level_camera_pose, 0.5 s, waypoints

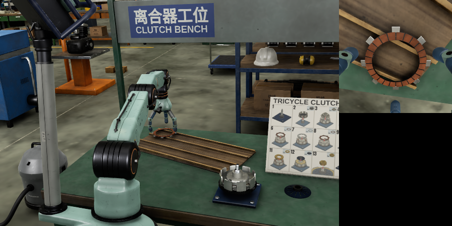R -76 721 1795, 0 100 0, -78 0 63, 122, tips 0 -69 147, 59 34 147, -60 34 147. Base. Camera 772, -2 34 94, 100 7 0
R481680699500600500422500563122t500500500i500500500m500500500 B500500500

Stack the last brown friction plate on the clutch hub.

R481687699500600501422499563122
